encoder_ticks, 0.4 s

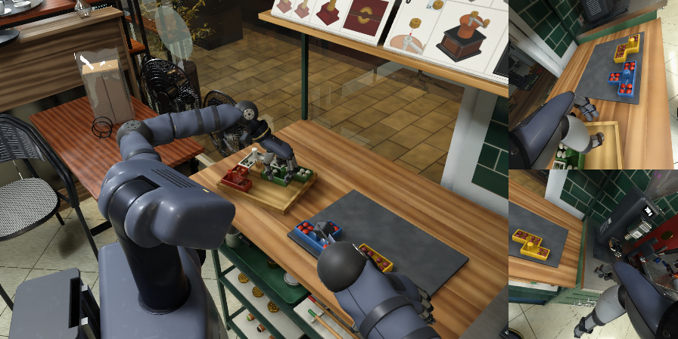R joints 114 35 -82 131 -98 97 -85, 404 -76 1090, 0 0 -100, 100 0 0, 96, tips 15 -12 123, 21 106 124, 4 106 125, -13 107 122, -28 104 102. L joints 48 101 -51 96 119 -61 -34, 420 511 971, -10 -5 -99, -89 46 6, 30, tips 15 -24 124, 24 -69 126, 6 -70 125, -10 -41 66, -22 -39 60. Torso joints 645. Base. Camera 90 -434 1761, 21 77 -60, 95 -31 -7
3340,2450,1113,3544,929,3154,1079,96,15,-12,123,21,106,124,4,106,125,-13,107,122,-28,104,102,2591,3193,1472,3145,3403,1358,1664,30,15,-24,124,24,-69,126,6,-70,125,-10,-41,66,-22,-39,60,645,0,0,2048

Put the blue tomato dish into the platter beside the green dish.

3338,2450,1111,3546,927,3153,1081,96,15,-12,123,21,106,124,4,106,125,-13,107,122,-28,104,102,2472,2977,1740,3225,3242,1199,1720,30,15,-24,124,24,-70,126,6,-70,125,-10,-41,66,-21,-39,60,647,0,0,2048
